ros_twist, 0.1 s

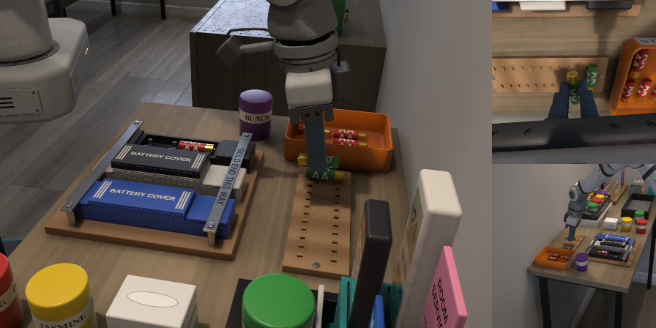R 521 -429 62, 18 -6 -98, 26 97 -1, 13. Camera 350 -929 376, 14 83 -53, 99 -15 2

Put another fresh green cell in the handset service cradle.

twist: {linear: {x: -0.111, y: 0.060, z: 0.047}, angular: {x: -0.21, y: 0.31, z: 1.83}}
gripper: {position: 0.000}
